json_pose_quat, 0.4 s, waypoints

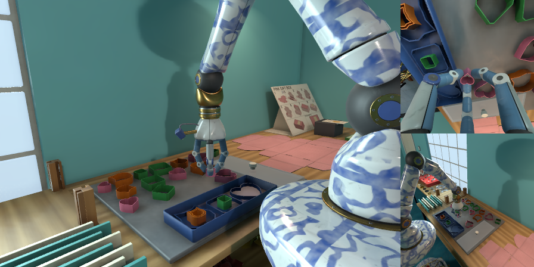R 456 36 86, 0 0 -100, 76 -65 0, 18, tips 0 -17 146, 15 8 146, -15 8 146. Base. Camera -85 477 354, 78 -59 -23, -61 -79 -3
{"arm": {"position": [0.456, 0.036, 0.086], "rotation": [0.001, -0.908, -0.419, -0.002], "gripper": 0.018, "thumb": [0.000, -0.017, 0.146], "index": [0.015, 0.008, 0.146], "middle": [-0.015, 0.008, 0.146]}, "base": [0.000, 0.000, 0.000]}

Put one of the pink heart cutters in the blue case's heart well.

{"arm": {"position": [0.420, 0.007, 0.084], "rotation": [0.000, -0.685, -0.728, 0.002], "gripper": 0.003, "thumb": [0.000, -0.011, 0.143], "index": [0.008, 0.005, 0.142], "middle": [-0.007, 0.004, 0.141]}}
